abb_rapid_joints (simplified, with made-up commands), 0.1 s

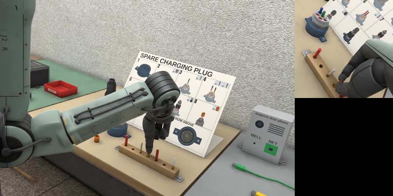R joints 44 -10 123 31 -91 -52, 408 -154 64, 0 0 -100, 97 26 0, 0, tips 20 44 148, 22 67 150, 8 53 89, -13 49 79. Torso joints 687. Camera -284 -412 504, 86 36 -36, 42 -90 12
MoveAbsJ [43.8,-9.9,123.0,31.1,-91.4,-51.8], v10, fine, tool0;
g_MoveTo 0.0;
Set_thumb [19.6,44.1,148.5];
Set_index [21.9,67.4,150.4];
Set_middle [7.9,52.6,89.0];
Set_ring [-13.4,48.7,78.8];
Set_torso [687.5];

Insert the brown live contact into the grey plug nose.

Set_thumb [20.4,53.2,145.4];
Set_index [22.8,57.5,147.4];
Set_middle [7.9,52.5,85.5];
Set_ring [-13.4,48.7,75.2];
